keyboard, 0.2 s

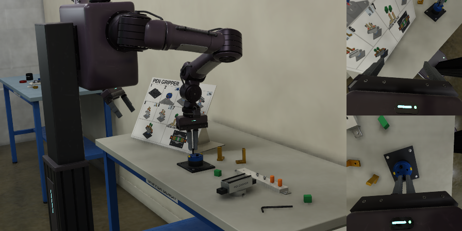R 48 546 1872, 0 100 0, -96 0 -28, 9. L -228 465 2179, 53 82 -22, -38 0 -93, 110. Base. Camera 621, -1 22 98, 100 5 0

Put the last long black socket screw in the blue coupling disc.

R> d1 f5 s1 x9
